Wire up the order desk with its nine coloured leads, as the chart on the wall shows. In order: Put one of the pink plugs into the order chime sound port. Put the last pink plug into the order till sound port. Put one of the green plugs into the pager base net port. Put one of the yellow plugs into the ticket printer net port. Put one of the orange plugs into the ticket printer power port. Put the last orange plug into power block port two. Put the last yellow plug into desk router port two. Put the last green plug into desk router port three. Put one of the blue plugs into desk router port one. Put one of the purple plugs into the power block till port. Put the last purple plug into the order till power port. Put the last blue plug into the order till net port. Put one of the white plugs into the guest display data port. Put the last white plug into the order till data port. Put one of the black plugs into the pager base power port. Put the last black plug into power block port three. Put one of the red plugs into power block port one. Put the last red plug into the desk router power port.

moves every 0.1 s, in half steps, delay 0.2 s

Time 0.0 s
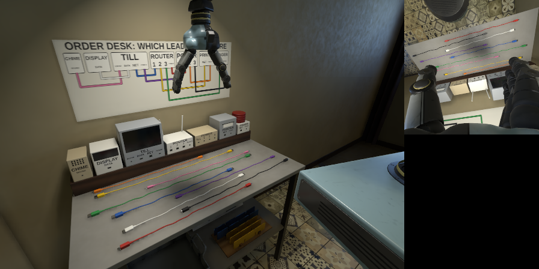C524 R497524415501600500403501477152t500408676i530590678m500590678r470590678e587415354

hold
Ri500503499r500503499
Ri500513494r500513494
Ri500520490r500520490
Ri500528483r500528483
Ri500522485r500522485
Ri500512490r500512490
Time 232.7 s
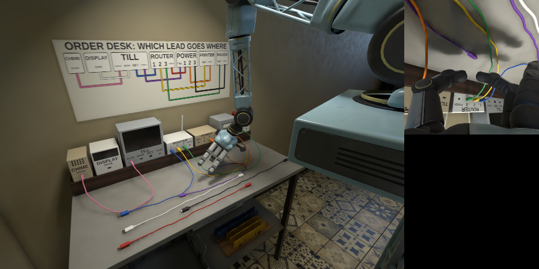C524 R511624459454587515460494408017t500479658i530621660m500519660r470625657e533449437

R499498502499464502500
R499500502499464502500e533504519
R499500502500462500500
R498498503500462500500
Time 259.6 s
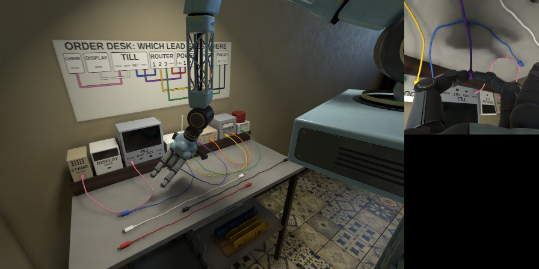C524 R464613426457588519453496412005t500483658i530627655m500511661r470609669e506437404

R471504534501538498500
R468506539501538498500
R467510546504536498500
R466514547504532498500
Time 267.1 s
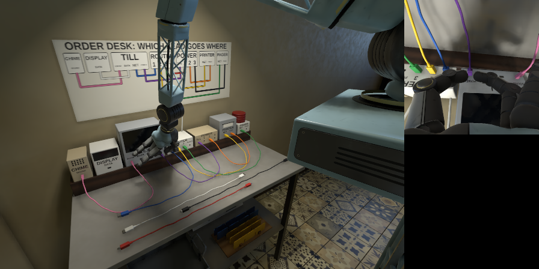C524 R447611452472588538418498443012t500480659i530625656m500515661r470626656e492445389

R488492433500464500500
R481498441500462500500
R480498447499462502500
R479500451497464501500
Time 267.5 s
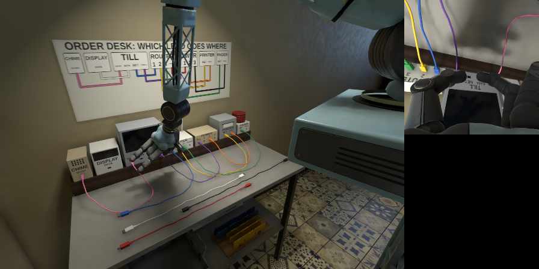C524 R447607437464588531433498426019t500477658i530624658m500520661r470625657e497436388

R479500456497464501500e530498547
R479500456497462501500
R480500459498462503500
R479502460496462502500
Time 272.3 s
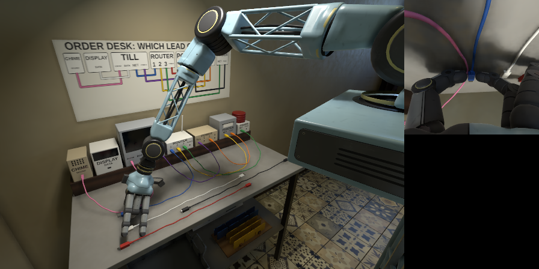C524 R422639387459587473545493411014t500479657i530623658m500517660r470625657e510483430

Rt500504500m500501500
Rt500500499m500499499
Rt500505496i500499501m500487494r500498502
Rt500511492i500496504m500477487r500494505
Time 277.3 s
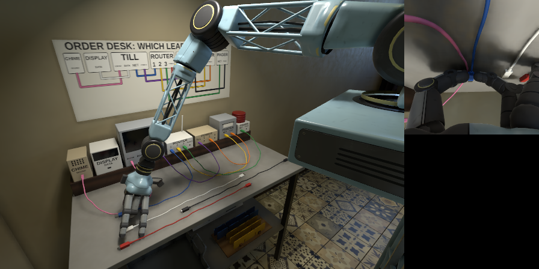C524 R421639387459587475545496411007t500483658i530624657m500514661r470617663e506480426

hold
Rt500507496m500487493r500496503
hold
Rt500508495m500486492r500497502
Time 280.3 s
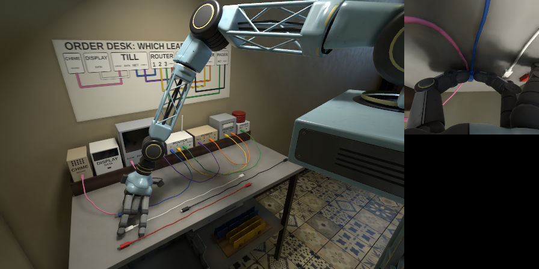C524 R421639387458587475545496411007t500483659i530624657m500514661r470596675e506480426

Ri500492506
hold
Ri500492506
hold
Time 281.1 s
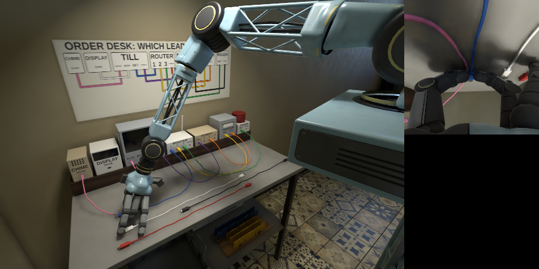C524 R421639386459587474545495411007t500483659i530621660m500513661r470594676e507481428

Ri500492506
hold
R500500500500500500500
Ri500492506
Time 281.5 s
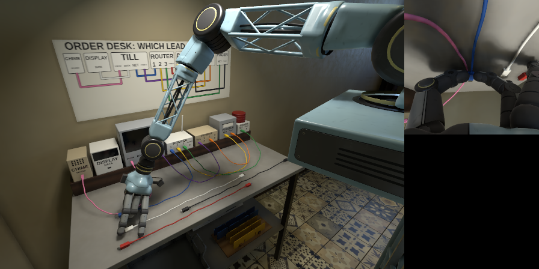C524 R422638386460587473545494411007t500483659i530619662m500513661r470594676e508482429

hold
Ri500492505
hold
hold
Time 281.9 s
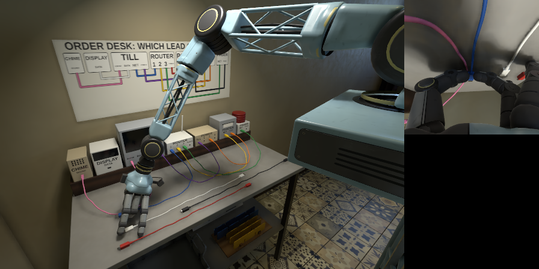C524 R422638386460588473545493411007t500483659i530617663m500513661r470594676e509483430

Rt500513492i500496503m500479487
Rt500503498i500499501m500494497
Rt500499500i500501500m500501500
hold
Rt500498500i500499501
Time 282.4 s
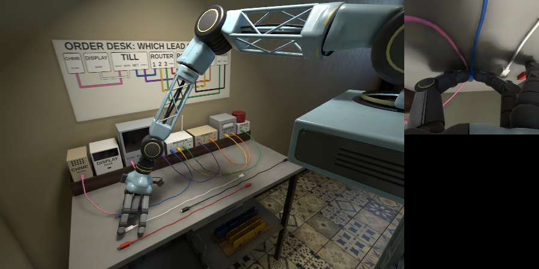C524 R422638386460588473545493411007t500483659i530617663m500513661r470594676e510483430

Ri500499500m500502500
Rt500498500i500500499m500503500r500502499
Ri500499500
Ri500499501
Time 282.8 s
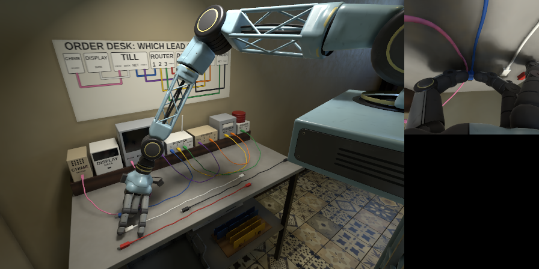C524 R422638386460587473545493411010t500482659i530617663m500515661r470594676e509483430

Ri500498502
hold
hold
R493508500504502505500t500503499i500507495m500496498r500529482
R485512503508504507500t500506499i500507494m500493498
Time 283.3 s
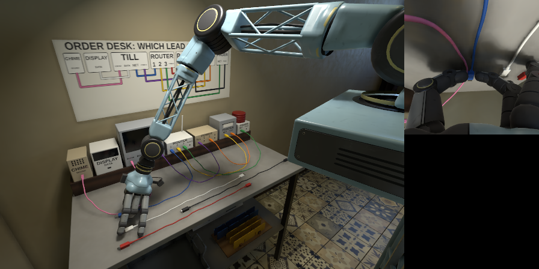C524 R422638386460587473545493411013t500481659i530617663m500517661r470596675e509482430

R484510500m500494499
Rt500501500m500499500
Rt500506496i500497503m500488493r500499501
Rt500512492i500494505m500478486r500494505
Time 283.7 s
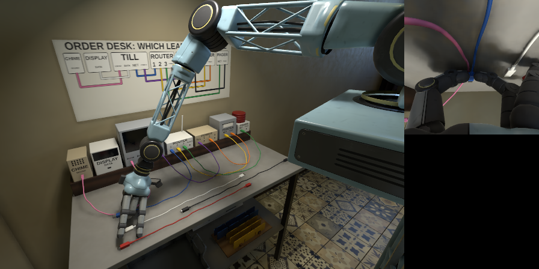C524 R419639387458587475545496411007t500484658i530626656m500515661r470623658e505481425

R497506501t500517488i500490509m500471479r500493506
Ri500489510r500492506
Rt500518488i500488510m500471479r500492506
Ri500489509r500492506
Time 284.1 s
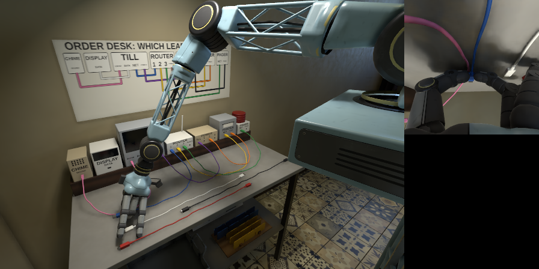C524 R420639387458587475544495411007t500484658i530625657m500514661r470618662e505481425

Ri500490508m500470479r500492505
Ri500491507r500492505
R497506501504500505500i500492506r500493504
Ri500493506r500492504
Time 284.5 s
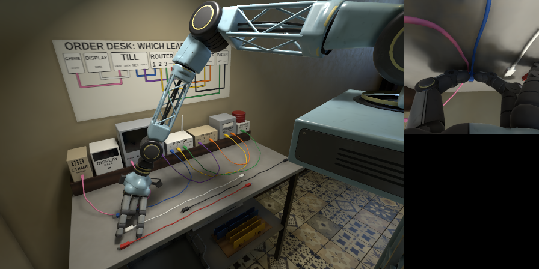C524 R420639387458587475544495410007t500484658i530625657m500514661r470608669e505481426

hold
Ri500501499r500510494
Ri500502498r500516490
Ri500502498r500516489
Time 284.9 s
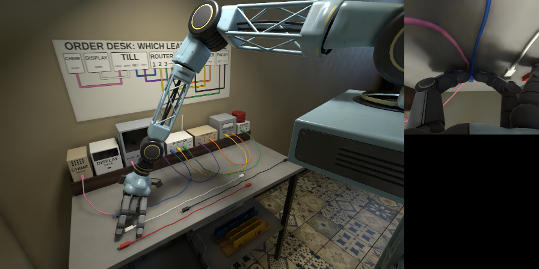C524 R420639387458587475544496410007t500484658i530625656m500514661r470600674e505480425

Ri500500499r500514489
Ri500499500r500512490
hold
Ri500498502
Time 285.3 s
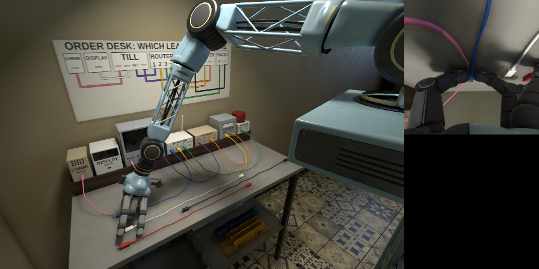C524 R419639387457587476544497410007t500484658i530627654m500514661r470620661e504480424

Ri500498503
hold
hold
R499482502
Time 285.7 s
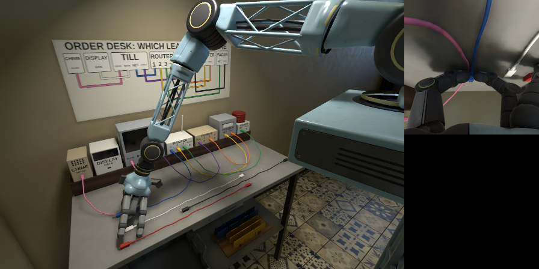C524 R419639387457587476544497410007t500484658i530627654m500514661r470626655e503479423

R502456504502502501500
R505432507503512502500i500501499
R514424512502524501500
R515430518502530501500i500501499e473396418
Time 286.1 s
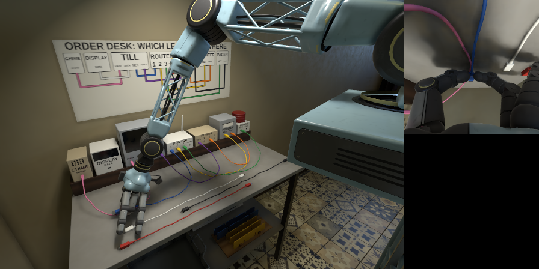C524 R420633387457587477543497410007t500484659i530625657m500514661r470626655e504475423

R520444525502536501500e477414420
R524454530502538501500e477428420
R524464530501538498500e479440421
R525472533501538498500e480454426
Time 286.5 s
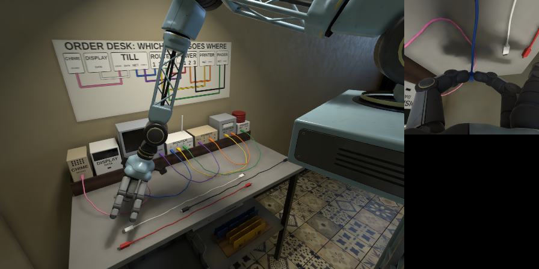C524 R424620392451587488520498402007t500484659i530626656m500514661r470626655e499454407

R525480533503538499500e480464434
R527484534503536499500e480472438
R527488534503536499500e480480438
R527492534503538499500e481486441
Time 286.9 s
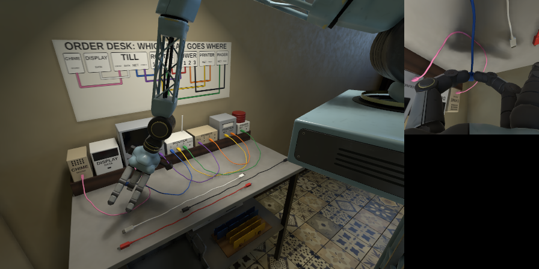C524 R429614399450587502492498400007t500484659i530626656m500514661r470626655e496444394

R530496533502538497500
R528498536501538498500
R526500535501538498500
R525502537501538498500
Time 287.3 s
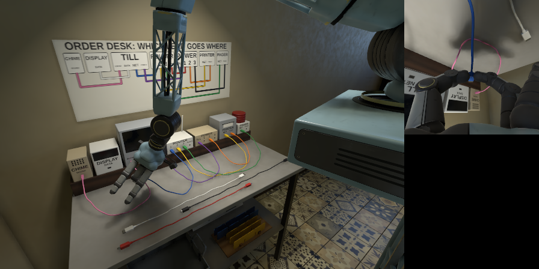C524 R435612407454587516466499406007t500484659i530626656m500514661r470626655e493440383

R524500539503538499500
R522504542503538499500
R520506546502538497500
R516510553502538497500
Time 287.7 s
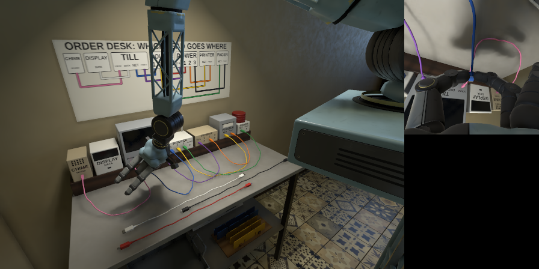C524 R440612416460587529441499419007t500484659i530626656m500514661r470626655e490440375

R513512558501538498500
R504520565501532498500
R495526569501524498500
R490528559501514498500
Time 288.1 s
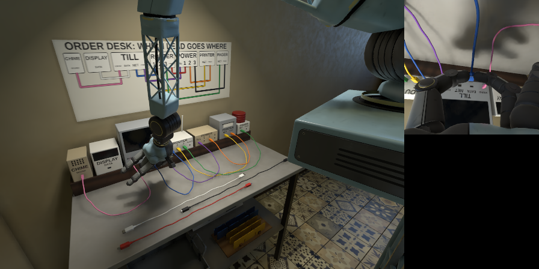C524 R444614428470587538421500439007t500484659i530626656m500514661r470626655e486444369

R486522545
R491512525500500500500
R497504510
hold
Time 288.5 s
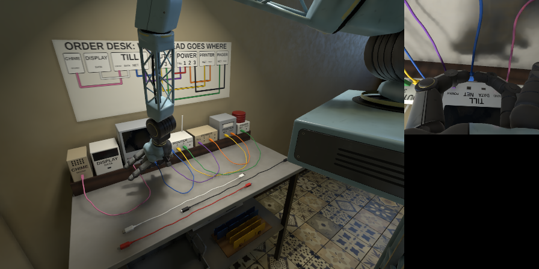C524 R441619439474588541416501446007t500484659i530626656m500514661r470626655e482452371

hold
R496496507
R493492517
R489490524
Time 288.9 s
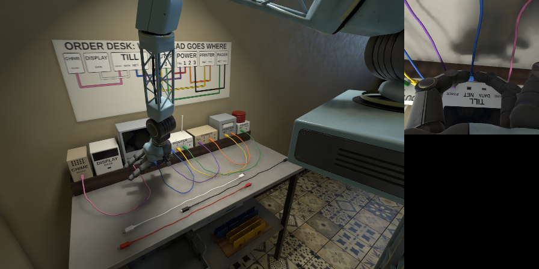C524 R441619440474588541416501446007t500484659i530626656m500514661r470626655e482453372

R488492525
R487494523
R489496519
R492498514
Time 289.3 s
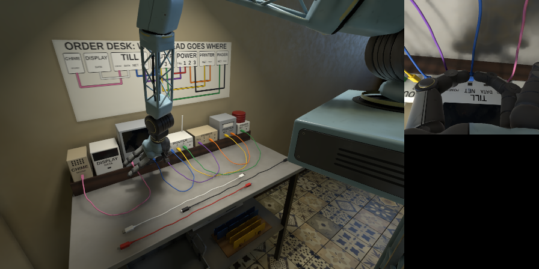C524 R438618445474588541416501446007t500484659i530626656m500514661r470626655e483453374

R494500510
R497500510
R498498508
R496494507
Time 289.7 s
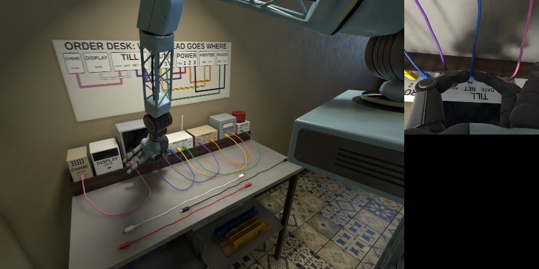C524 R436617447474588541416501446007t500484659i530626656m500514661r470626655e483453375

R496494507
R497496505
hold
hold
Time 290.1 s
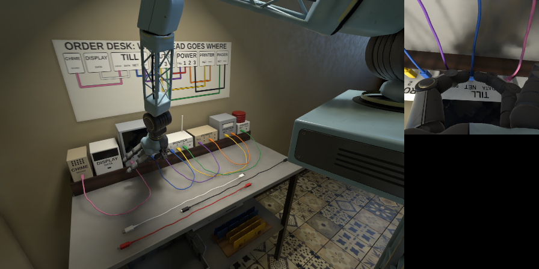C524 R436617449474588541416501446007t500484659i530626656m500514661r470626655e484453376

R491498516500500500500
R485498526
R486498524
hold
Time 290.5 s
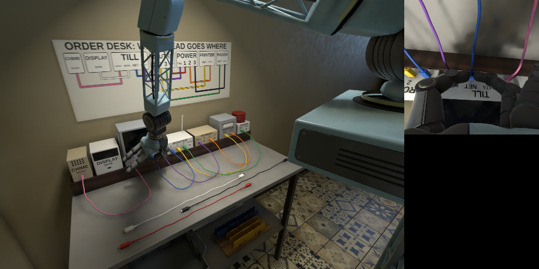C524 R435617450475588541416501446007t500484659i530626656m500514661r470626655e484454377

hold
R499500497
R509500475
R523506444500498500500
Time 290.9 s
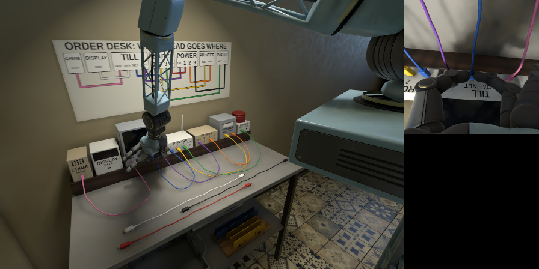C524 R435616450475588541416501446007t500484659i530626656m500514661r470626655e484454377

R534508416
R533514410498496503500e501484482
R525524413497492505500e505490503
R519540426496490507500e500512516
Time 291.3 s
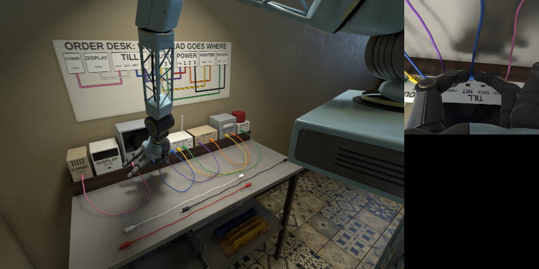C524 R440618438473587540417500445007t500484659i530626656m500514661r470626655e483452372

R514554435494490506500
R507566456495492504500
R501570478498494503500
R499560495
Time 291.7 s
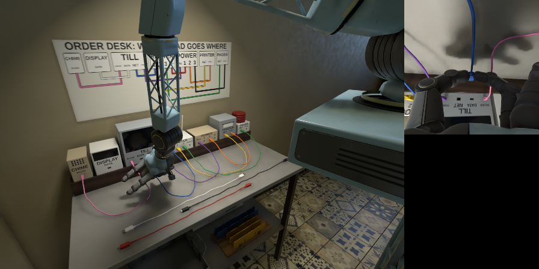C524 R443627422467587536421495439007t500484659i530626656m500514661r470626655e483453374

R498542499
R499520502
hold
hold
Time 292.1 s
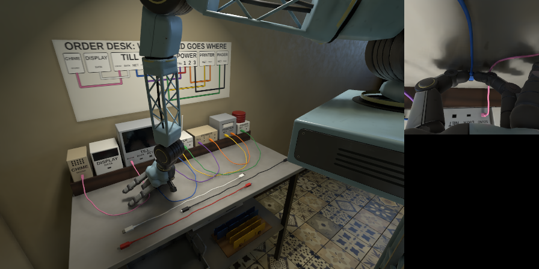C524 R443638421465587535422494438007t500484659i530626656m500514661r470626655e480464376

hold
R506500494498500499500t500501499i500499501m500490494r500498502
R511500485t500497499m500504499
R509500489t500493498m500508498
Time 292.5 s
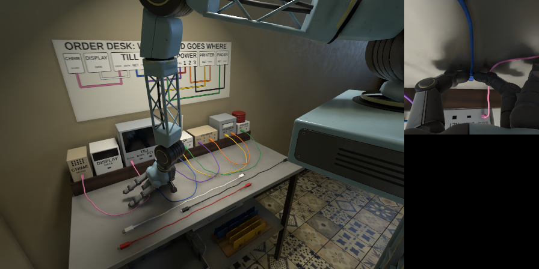C524 R443638421465587535422494438007t500484659i530626656m500514661r470626655e480465377

R503500495t500493499m500510499
Rt500496500m500506500
R500496500m500501500
R500478500
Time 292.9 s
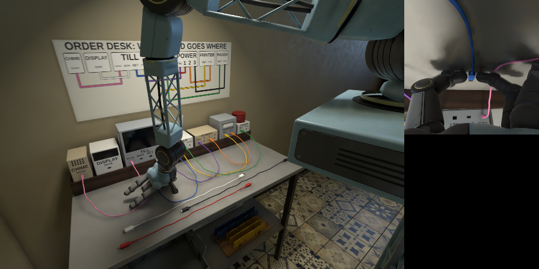C524 R444639419466587534422494438020t500478658i530625657m500521659r470624657e480465376

R500456500
R502430501m500499501
R502418501
R499444502
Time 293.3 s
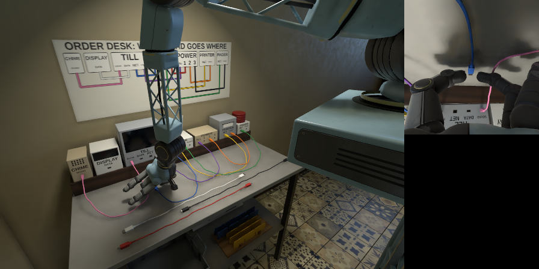C524 R444632419465587534422494438020t500477658i530625657m500521659r470624657e481460375

R499480502
hold
hold
R500514500
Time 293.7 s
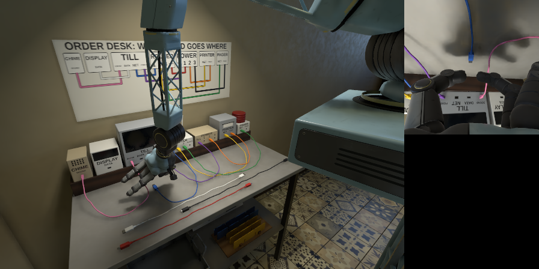C524 R444623419466587534422494438020t500477658i530625657m500520660r470624657e484450373

R496530502
R494540503e491534516
R494542503500498500500e489540515
R498542503e489540512
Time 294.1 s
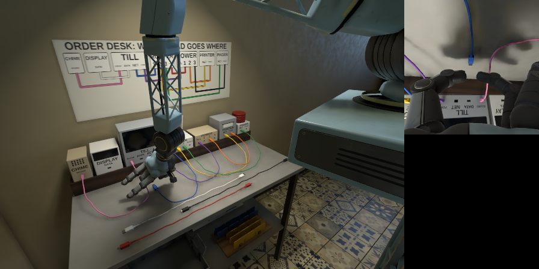C524 R444627420466587534422494438020t500477658i530625657m500520660r470624657e483453374

R499542502e490540510
R500536500e492534507
R500530500e493530505
R500520500e495520504
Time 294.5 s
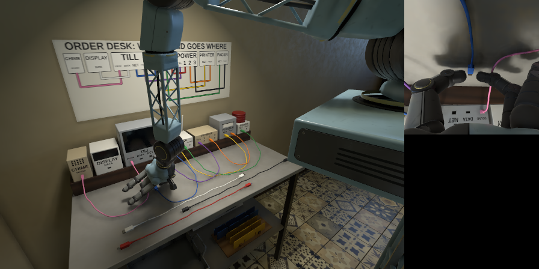C524 R443636420466588534422494437020t500477658i530625657m500520660r470624657e481461376

R501514498e498512503
R500506500
hold
hold
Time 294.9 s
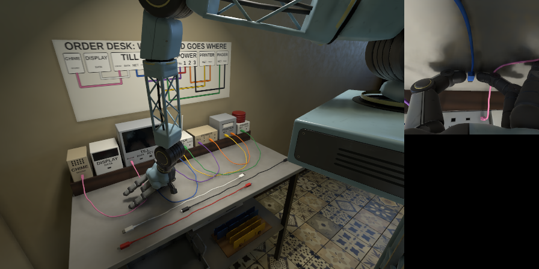C524 R443640420465587534422494437019t500477658i530625656m500520660r470624657e479466377

hold
R500498500t500503501m500496500
R500496500t500504501m500495500
Rt500505500m500495500
Rt500504500m500495500
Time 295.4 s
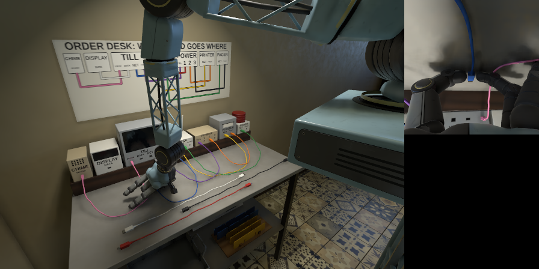C524 R443639420465587534422494437017t500478658i530625656m500518660r470624657e480466378

Rt500499499m500499499
Rt500506496i500498502m500489494r500497502
Rt500513492i500494505m500478487r500493506
Rt500518489i500491507m500472481r500493506
